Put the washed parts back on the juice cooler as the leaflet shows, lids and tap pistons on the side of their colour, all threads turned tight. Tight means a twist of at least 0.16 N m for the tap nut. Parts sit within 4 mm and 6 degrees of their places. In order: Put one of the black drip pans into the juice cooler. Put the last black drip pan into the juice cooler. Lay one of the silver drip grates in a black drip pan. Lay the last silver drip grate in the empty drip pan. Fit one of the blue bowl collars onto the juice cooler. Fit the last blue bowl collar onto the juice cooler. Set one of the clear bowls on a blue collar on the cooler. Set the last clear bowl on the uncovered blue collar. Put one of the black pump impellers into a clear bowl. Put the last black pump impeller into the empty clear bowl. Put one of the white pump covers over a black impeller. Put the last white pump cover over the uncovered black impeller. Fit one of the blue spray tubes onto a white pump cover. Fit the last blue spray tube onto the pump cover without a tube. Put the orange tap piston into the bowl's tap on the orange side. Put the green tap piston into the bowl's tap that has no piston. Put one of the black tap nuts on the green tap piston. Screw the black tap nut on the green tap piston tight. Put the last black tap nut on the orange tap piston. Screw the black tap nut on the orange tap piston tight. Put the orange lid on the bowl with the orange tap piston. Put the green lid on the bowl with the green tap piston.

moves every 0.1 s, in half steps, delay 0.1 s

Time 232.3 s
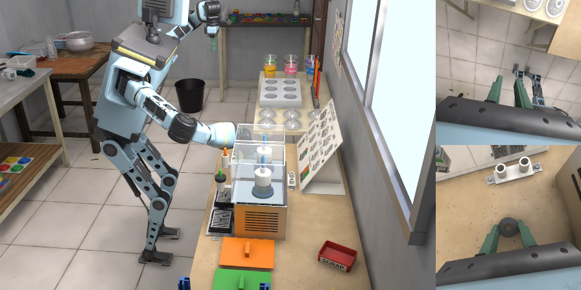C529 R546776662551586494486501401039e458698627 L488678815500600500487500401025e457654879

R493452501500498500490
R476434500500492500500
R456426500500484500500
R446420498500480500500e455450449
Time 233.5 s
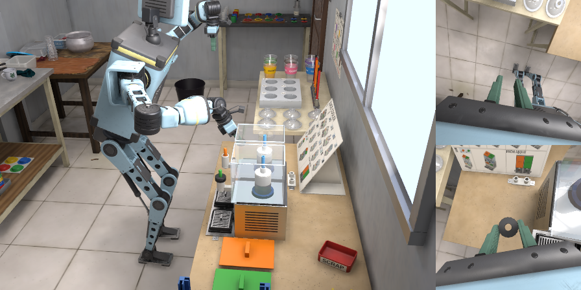C529 R517728657550586513527499404039e429675604 L488678815500600500487500401025e457654879

R454418465501472503500
R461416461500472500500
R466418454500470500500
R468428444500468500500
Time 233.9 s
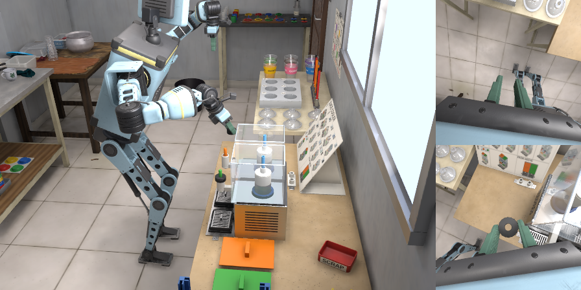C529 R507710648546586523547499412039e415671600 L488678815500600500487500401025e457654879

R470442434500466500500
R477466420500464500500
R483492409500462500500
R491520413500464500500
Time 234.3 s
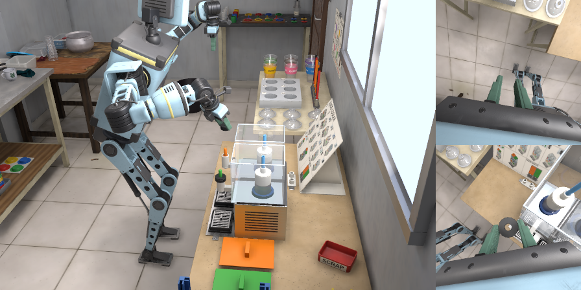C529 R501699632538586534569499427039e407670599 L488678815500600500487500401025e457654879

R496538424498470499500
R500550450498482499500
R501548478498492499500
R501530494
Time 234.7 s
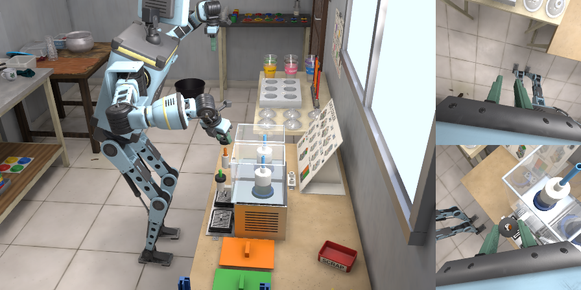C529 R500708618531586541581499441039e407671599 L488678815500600500487500401025e457654879

hold
hold
R500500500
R500504500
R500518500502500501500
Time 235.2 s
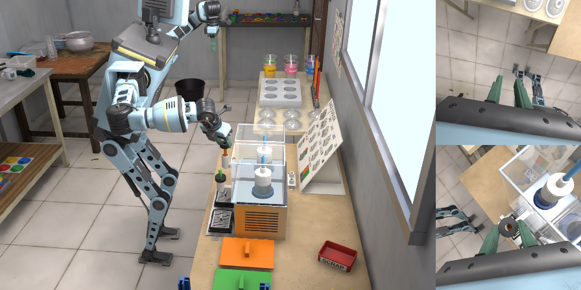C529 R500710618531586540581498442039e407672599 L488678815500600500487500401025e457654879

R499534502502498501500
R499544502
R500542500
R500526500
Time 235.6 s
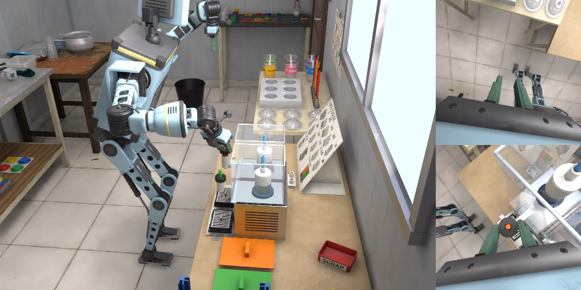C529 R500718618530586541582499443039e407673599 L488678815500600500487500401025e457654879

R500510500
R499504502
hold
hold
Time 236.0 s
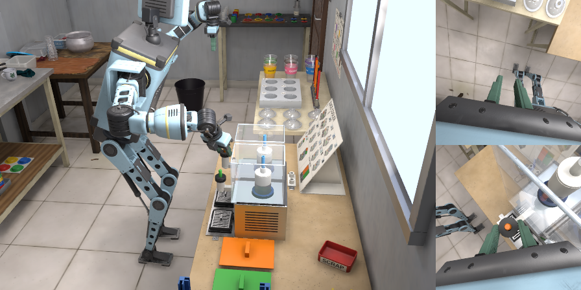C529 R500720619530586541582499443039e407673599 L488678815500600500487500401025e457654879

R502500501
R503500499
hold
hold
R498502499
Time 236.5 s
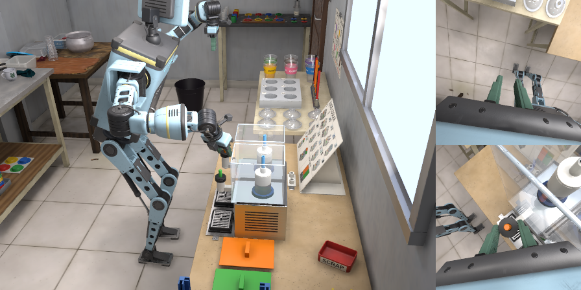C529 R501720618530586541582499443039e407673599 L488678815500600500487500401025e457654879

hold
R499502502
R501502503
hold
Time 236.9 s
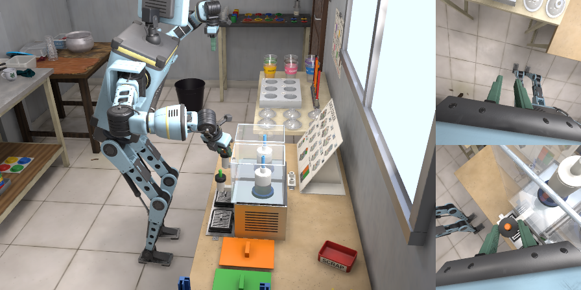C529 R500721619530586541582499443039e407673599 L488678815500600500487500401025e457654879

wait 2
R501502498
R499506497500506500500
R500506500500534500500
R500502500500562500500
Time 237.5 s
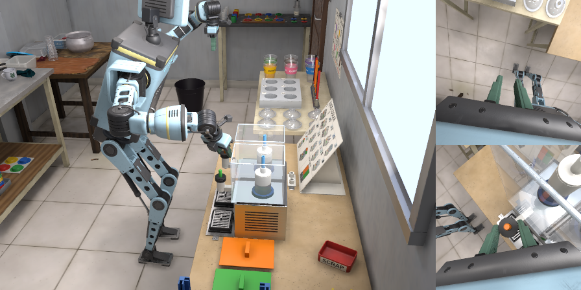C529 R500722618531586541581499441039e406673599 L488678815500600500487500401025e457654879

R501502498500574500500
R501502498502574501500
R501502498502572501500
R501502498500572500500
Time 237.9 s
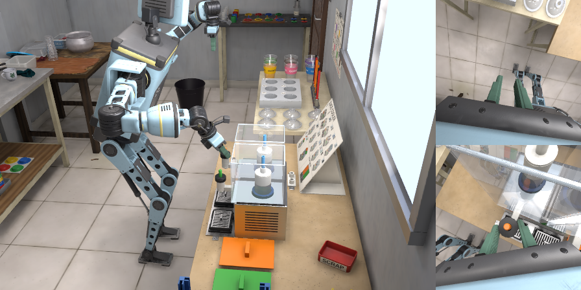C529 R501722618547586520541499409039e398673599 L488678815500600500487500401025e457654879

R500502500502572501500
R501502498502570501500
R501502498502570501500
R501502498502576501500e547502499
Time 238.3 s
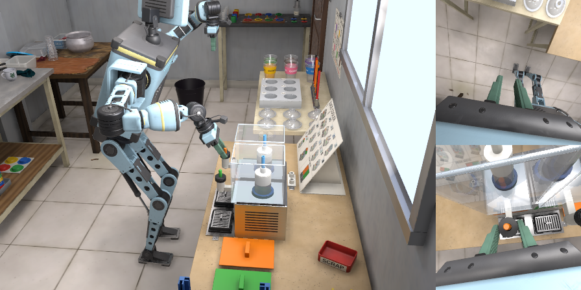C529 R501722618551586494488500401039e399673599 L488678815500600500487500401025e457654879

R501502498502584501500
R503502499502590501500e579494504
R503502499500598500500
R501502498500598500510
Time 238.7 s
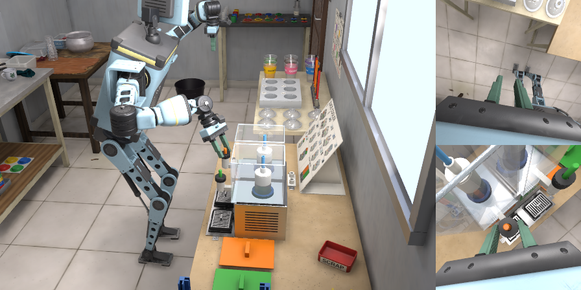C529 R501722617539586466433501426039e412673600 L488678815500600500487500401025e457654879

R500500500501562498508
R500500500501522498500
hold
R500500500500492500500
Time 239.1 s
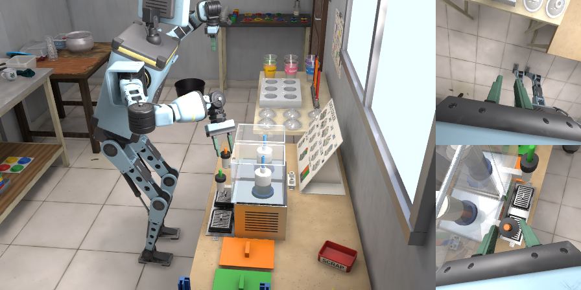C529 R501722617520586453406502465047e424673602 L488678815500600500487500401025e458654879

R502502501501454503500
R502502501501414503500
R498498499500402500500
R500498500501408498500
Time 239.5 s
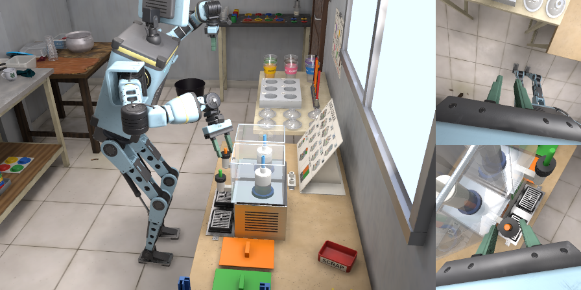C529 R501722617533586461423501436047e416673600 L488678816500600500487500401025e457654879

R501500503501414498500
R501500503500422500500
R502498501498428499500
R500500500498428499500
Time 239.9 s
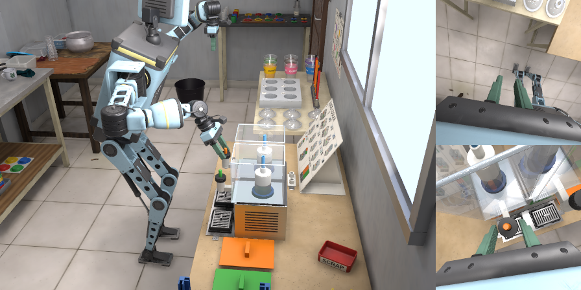C529 R501722618550586489478501402047e400673599 L488678815500600500487500401025e457654879

R500502500500428500500
R500500500500428500500
R499500502500428500500
R498500504500426500500
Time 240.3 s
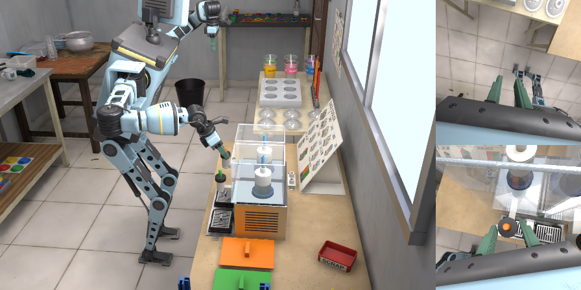C529 R501722618549586516532500405047e398673599 L488678815500600500487500401025e457654879

R501500503500424500500
R499500502498426499486e547498499
R499500502498454499500
R500498500500484500500
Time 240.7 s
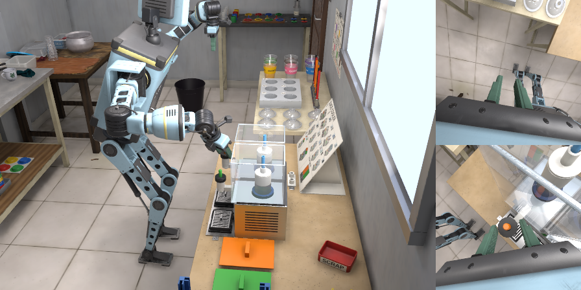C529 R501722618533586539578499437042e406673599 L488677815500600500487500401025e457654879

hold
R500500500500506500500
R500500500500534500500
R500500500500564500500
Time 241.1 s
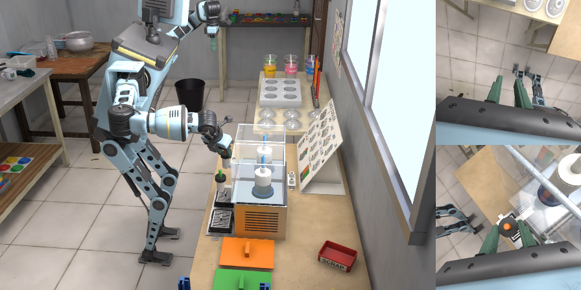C529 R501722618531586541581499441039e407673599 L488678815500600500487500401025e457654879

R498500499500574500500
R498500499500574500500
R501500498500572500500
R501500498500570500500
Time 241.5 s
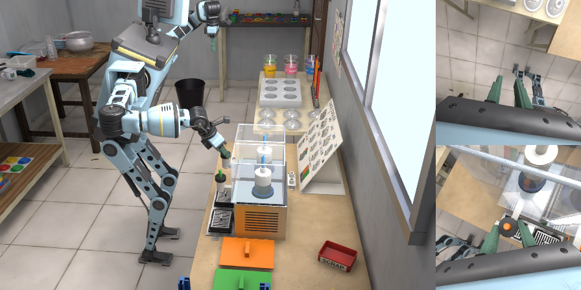C529 R501722618547586520541499409039e398673599 L488678815500600500487500401025e457654879

R501500498500570500500
R501500498500572500500
R500500500500572500500
R500500500500576500500
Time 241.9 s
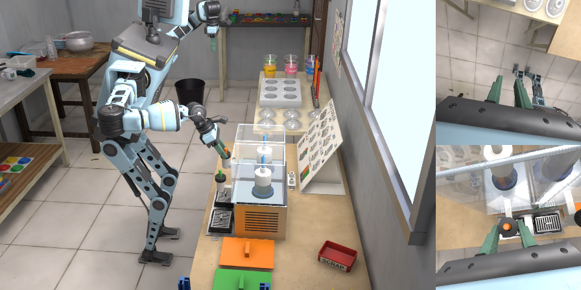C529 R501722618551586494488500401039e399673599 L488678815500600500487500401025e457654879

R501500498500584500500e563500502
R501500498500590500500
R501500498500598500500e593498513
R498500499500598500510
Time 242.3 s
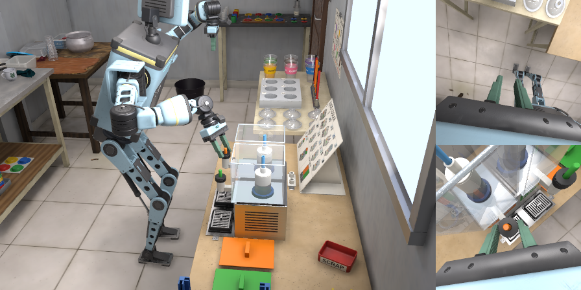C529 R501722617539586466433501426039e412673600 L488677815501600500487500401025e457654879

R500500500501562498508
R500500500500522500500
hold
R498500499500492500500
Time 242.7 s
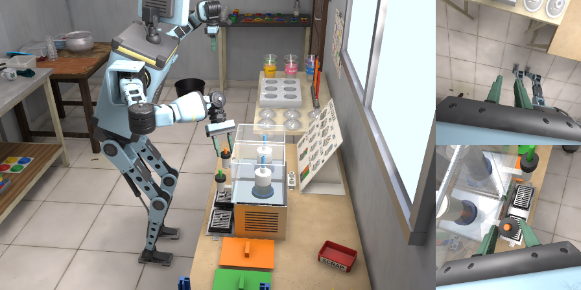C529 R501722617519586453406502465047e425673603 L488678815500600500487500401025e457654879

R500502500500454500500
R502502501500414500500
R500500500500402500500
R500498500500408500500
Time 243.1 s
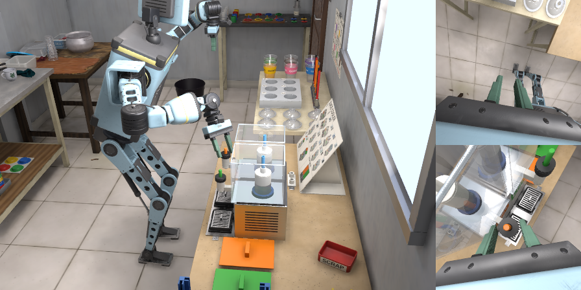C529 R501722617534586461423501436047e415673600 L488678815500600500487500401025e457654879

R501498503500414500500
R501500503500422500500
R502500501500426500500
R500500500500428500500
